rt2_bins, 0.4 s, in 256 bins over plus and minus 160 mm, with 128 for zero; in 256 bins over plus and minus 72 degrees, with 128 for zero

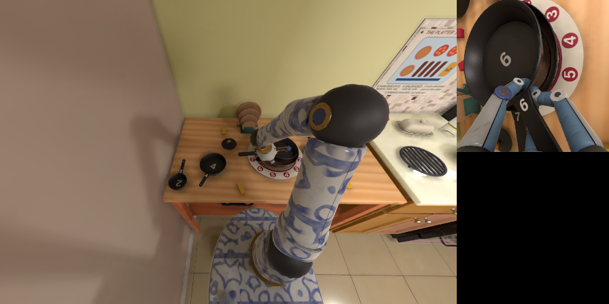R 475 -60 82, 30 -38 -88, -72 51 -47, 4, tips 0 -13 150, -14 -5 122, 1 1 136. Base. Head 0 52. Camera 16 151 707, 62 0 -78, 0 -100 0

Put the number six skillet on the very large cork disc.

0 128 131 127 142 128 117 241 128 129 128 129 128 129 128 128 128 128 128 128 128 128
